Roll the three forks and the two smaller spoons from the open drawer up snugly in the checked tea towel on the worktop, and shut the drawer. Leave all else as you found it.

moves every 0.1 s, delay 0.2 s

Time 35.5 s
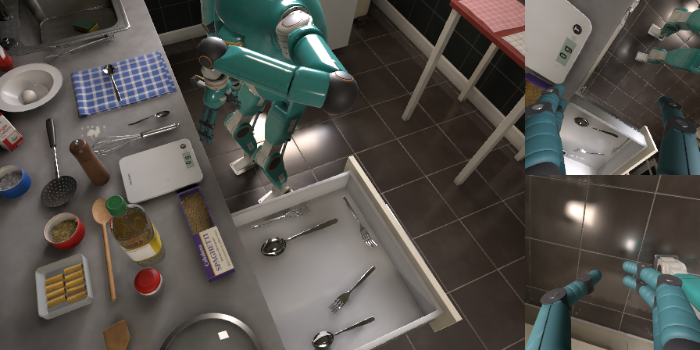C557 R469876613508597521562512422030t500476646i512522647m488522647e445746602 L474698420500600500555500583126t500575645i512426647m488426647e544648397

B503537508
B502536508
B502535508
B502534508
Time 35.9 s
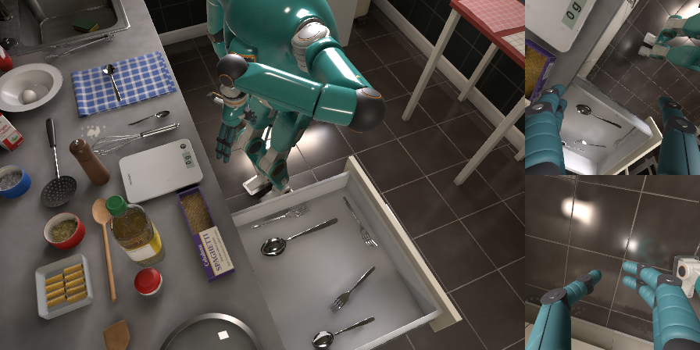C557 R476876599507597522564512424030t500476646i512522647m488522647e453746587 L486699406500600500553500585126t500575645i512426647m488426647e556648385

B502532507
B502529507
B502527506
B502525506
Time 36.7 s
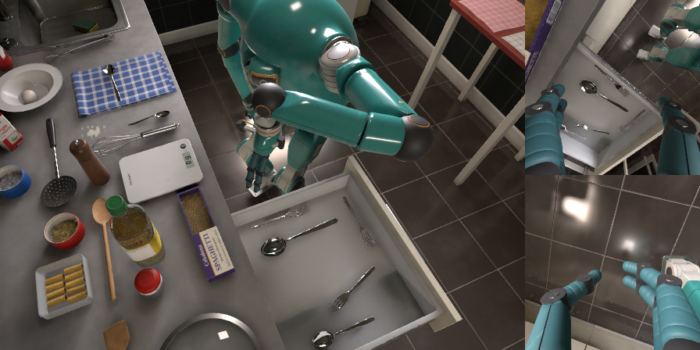C557 R487876578506597522566513426030t500476646i512522647m488522647e464746565 L504699386500600500550500587126t500575645i512426647m488426647e575648367

B501510503
B501507502
hold
hold
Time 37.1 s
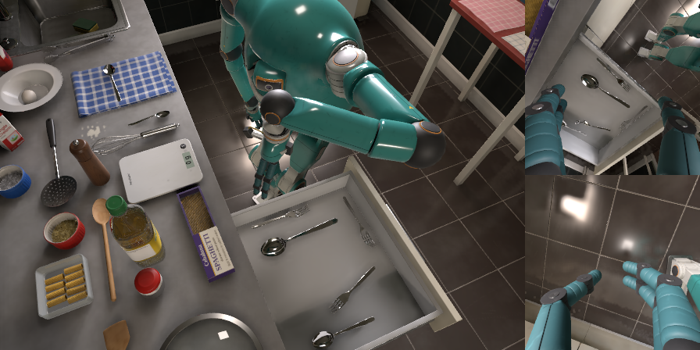C557 R489876574506597522567512427030t500476646i512522647m488522647e466746561 L508699382500600500549500587126t500575645i512426647m488426647e579648364

hold
hold
hold
L507505489500497500500
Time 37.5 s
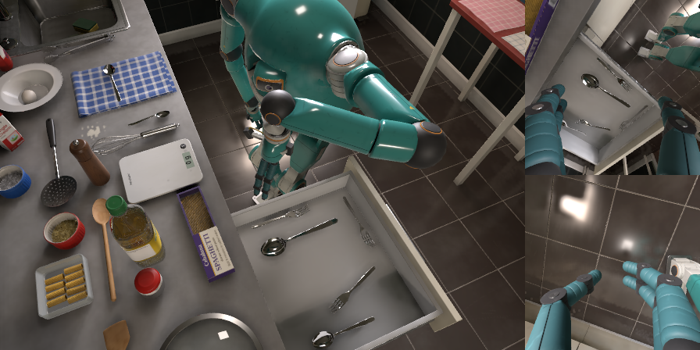C557 R489876574506597522567512427030t500476646i512522647m488522647e466746561 L508698382500600500549500587126t500575645i512426647m488426647e579648364

L515511478500493500500
L524518466500488500500
L530522457500485500500
L533524453500484500500
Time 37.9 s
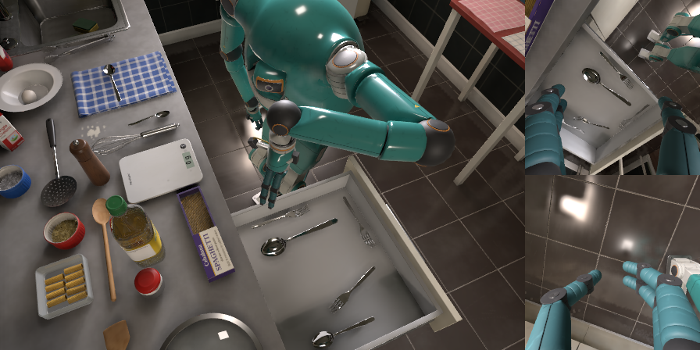C557 R489876574506597522567512427030t500476646i512522647m488522647e466746561 L514703373500600500540500592126t500575645i512426647m488426647e587648367

L534525451500484500500
L534525451500483500500
L535525451499483500500
L535525450499483499500
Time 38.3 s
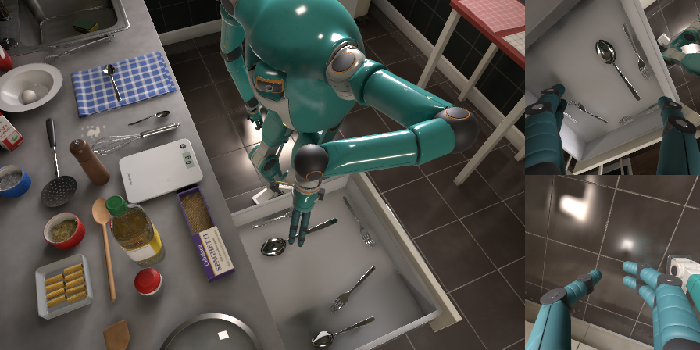C557 R489876574506597522567512427030t500476646i512522647m488522647e466746561 L530715349500600501513499599126t500575645i512426647m488426647e598646373

L534525451499484499500
L533525451499484500500
L533525452499483500500
L532524454500484500500
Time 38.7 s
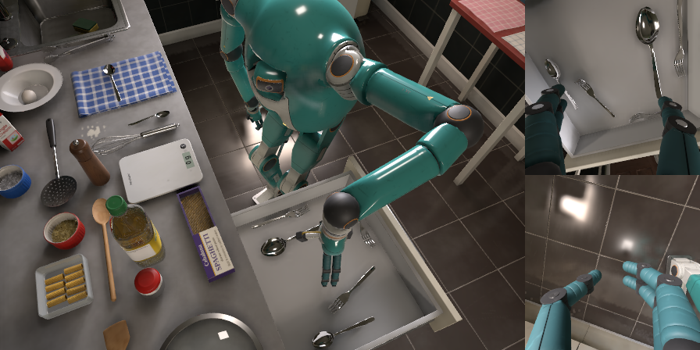C557 R489876574506597522567512427030t500476646i512522647m488522647e466746561 L544725328500600500488500599126t500575645i512426647m488426647e600647374

L531523456500485500500
L523518466499488500500
L516512477499492499500
L507505489e493501496
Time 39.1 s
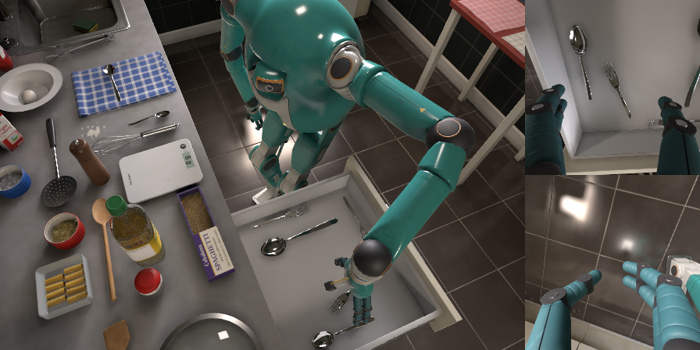C557 R489876574506597522567512427030t500476646i512522647m488522647e466746561 L556734312500600501469499595126t500575645i512426647m488426647e596654370

L502502497499499500500e497498498
hold
hold
L488500500504499501500
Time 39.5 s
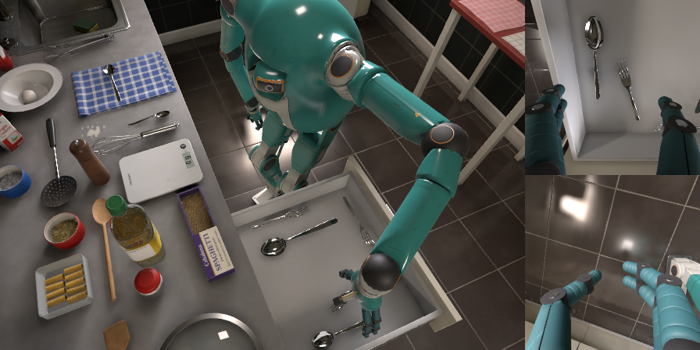C557 R489876574506597522567512427030t500476646i512522647m488522647e466746561 L558735309500600500466500594126t500575646i512426647m488426647e595654369

L477501499508498502500
L471505498509498503500
L472511499509498504500
L482519500506499502500
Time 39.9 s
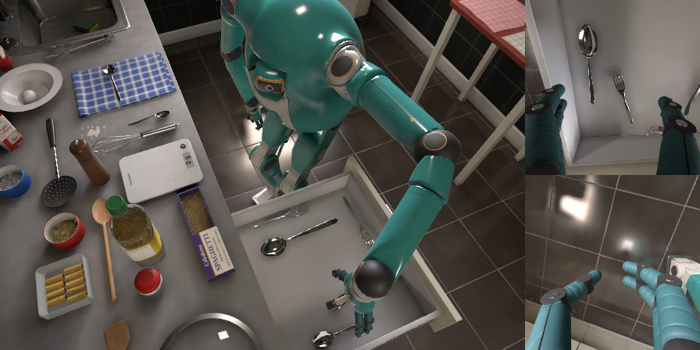C557 R489876574506597522567512427030t500476646i512522647m488522647e466746561 L548737308496599511464488593126t500575645i512426647m488426647e588659365

L493526500
L499529500500500500500
L500528500
L500526500
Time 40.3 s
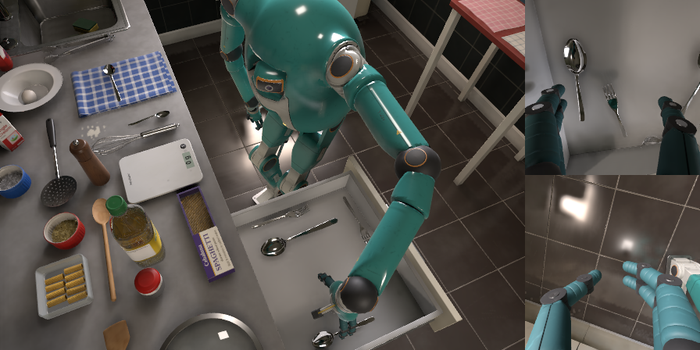C557 R489876574506597522567512427030t500476646i512522647m488522647e466746561 L545746309495599515463484592126t500575646i512426647m488426647e582666362

L500522500
L501512500
hold
L500500500
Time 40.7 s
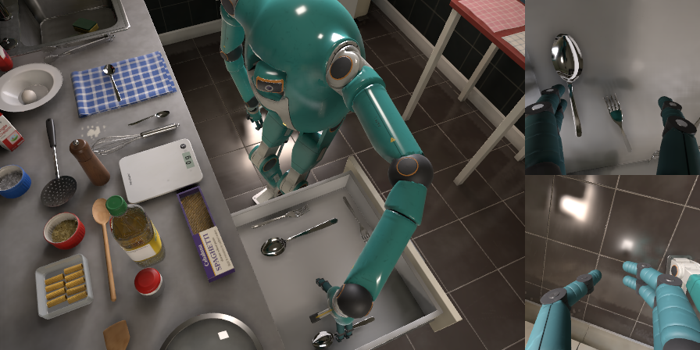C557 R489876574506597522567512427030t500476646i512522647m488522647e466746561 L545755308495599515463484592126t500575646i512426647m488426647e580670361

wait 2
L500502500
L500504500
L500505500
L500505500
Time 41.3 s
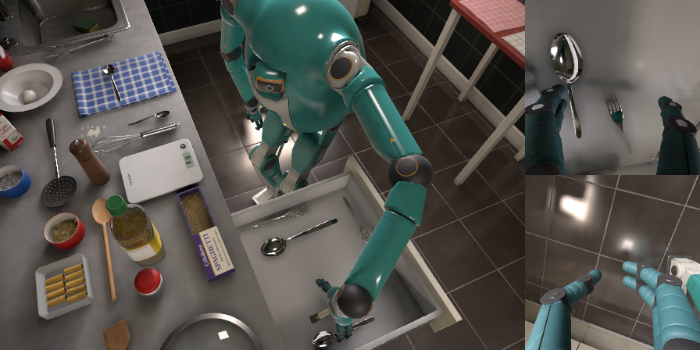C557 R489876574506597522567512427030t500476646i512522647m488522647e466746561 L545756308495599514463485592126t500575645i512426647m488426647e580671361

L500505500
L500505500
L500505500
L500505500
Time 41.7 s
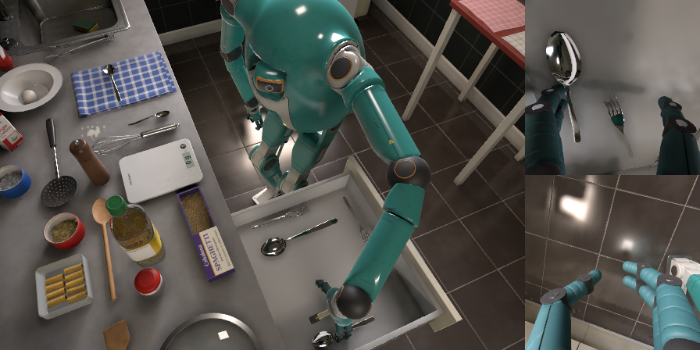C557 R489876574506597522567512427030t500476646i512522647m488522647e466746561 L545758308495599515463484592126t500575645i512426647m488426647e580672361

L500500500
hold
hold
hold
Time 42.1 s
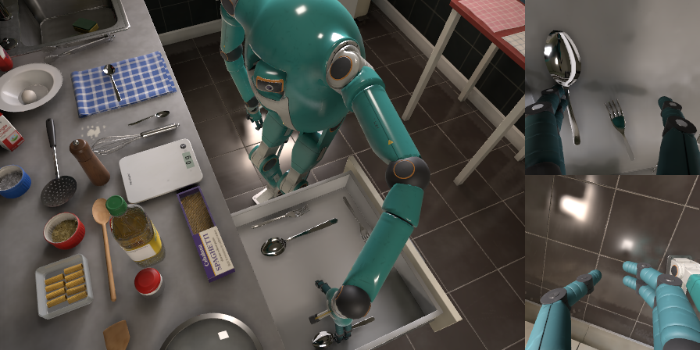C557 R489876574506597522567512427030t500476646i512522647m488522647e466746561 L545759309495599514463485592126t500575645i512426647m488425647e580672361

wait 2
L499500501
L498500505
L497500509
L496500510i500501500
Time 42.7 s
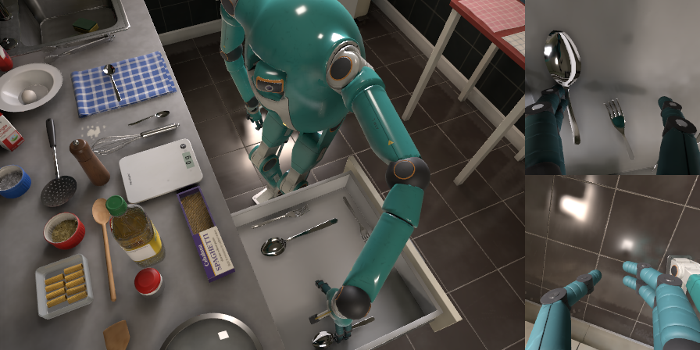C557 R489876574506597522567512427030t500476646i512522647m488522647e466746561 L545759309495599514463485592126t500575646i512426647m488425647e580672361

L496500510
L496500510
L497498509t500496500i500504500m500505500
L499489505t500490500i500509500m500510500
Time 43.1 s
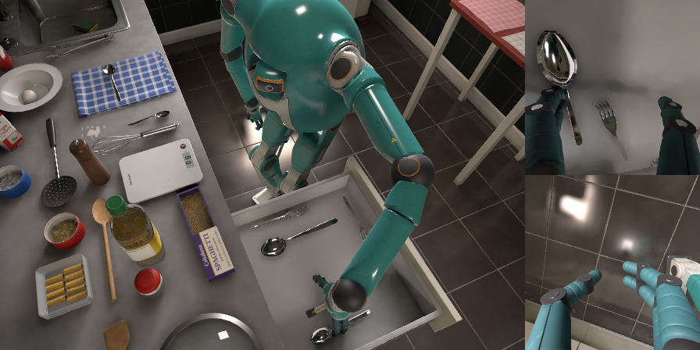C557 R489876574506597522567512427030t500476646i512522647m488522647e466746561 L543758313495599514463485592126t500575645i512426647m488425647e583670362

L501480500t500496501i500502501m500503500
L505478497499500500500t500494502i500505501m500504501
L509481495498500500500t500496499i500506499m500504499
L514485493497500499500t500491499i500510499m500510499
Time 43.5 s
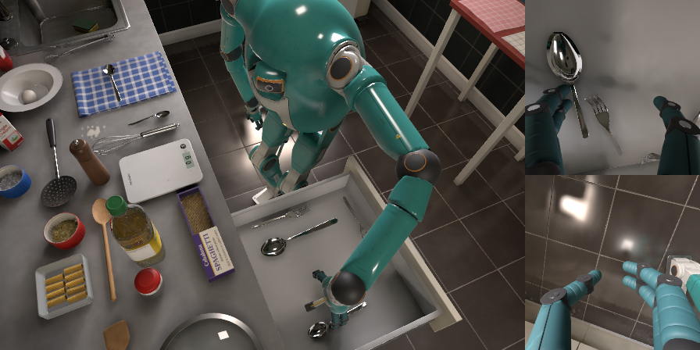C557 R489876574506597522567512427030t500476646i512522647m488522647e466746561 L543753315495599514463485592120t500569646i512431647m488432647e585666363

L517490492496500498500t500492499i500509499m500509499
L519492492496500498500t500492499i500511499m500510499
L519493492496500499500t500494500i500512500m500511500
L518493492496500499500t500494500i500512500m500512500
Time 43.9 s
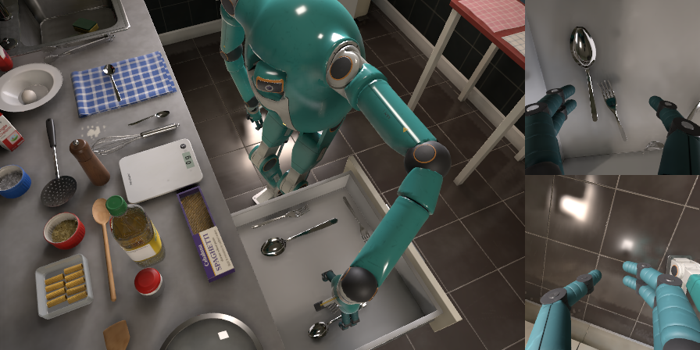C557 R489876574506597522567512427030t500476646i512522647m488522647e466746561 L550747311497600508463491593098t500558646i512444647m488443647e589662365

L518493492496500498500t500494500i500513494m500512496
L517493492496500498500t500493500i500512490m500512492
L516494493496500499500t500492500i500513485m500513485
L510497496t500491496i500511489m500512487
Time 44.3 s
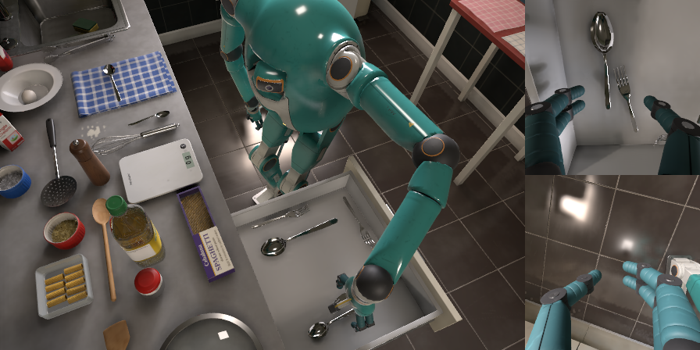C557 R489876574506597522567512427030t500476646i512522647m488522647e466746561 L557744308499600503463497593077t500552646i512459644m488457645e593659367

Lt500491493i500510494m500510492
L500500499500500499500t500491489i500509498m500510497
Lt500488487i500506500m500505500
Lt500490490i500504500m500505500
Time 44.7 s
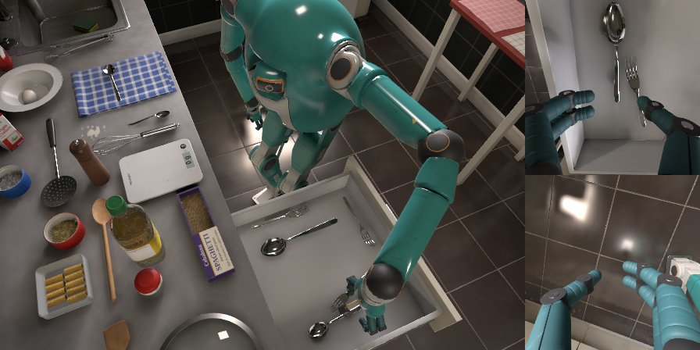C557 R489876574506597522567512427030t500476646i512522647m488522647e466746561 L561743306499600500463500593052t500541641i512472631m488471631e594658367

Lt500492495
Lt500494499
Lt500494500
Lt500495500
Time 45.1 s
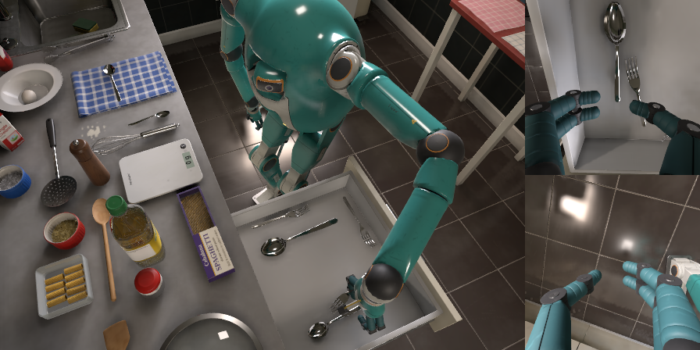C557 R489876574506597522567512427030t500476646i512522647m488522647e466746561 L561743306500600500463500593035t500529630i512477631m488477631e593658367

Lt500495499i500502499m500502499
Lt500499500i500501500m500501500
hold
Lm500499500
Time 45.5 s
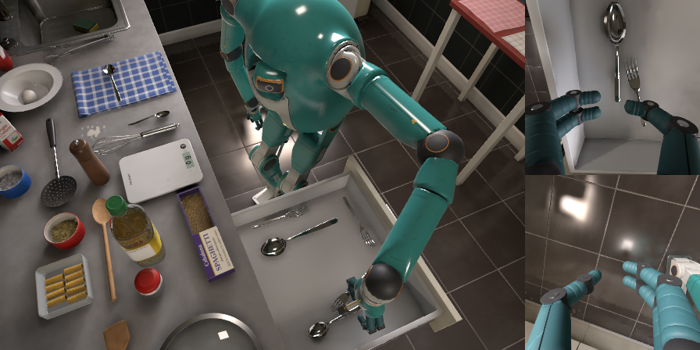C557 R489876574506597522567512427030t500476646i512522647m488522647e466746561 L561743306500600500463500593027t500523629i512478631m488478630e593658367

hold
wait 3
L500510501500499500500
L500520503500497500500
L500527503500495500500
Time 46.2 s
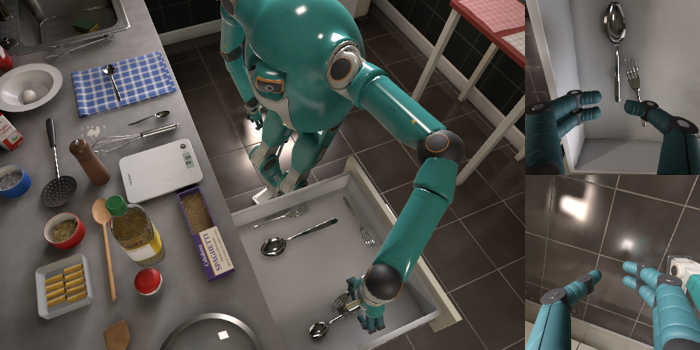C557 R489876574506597522567512427030t500476646i512522647m488522647e466746561 L561745307500600500462500592028t500523630i512478631m488478630e593659367

L500528502500495500500
L500525502500497500500
L500521502
L500517501
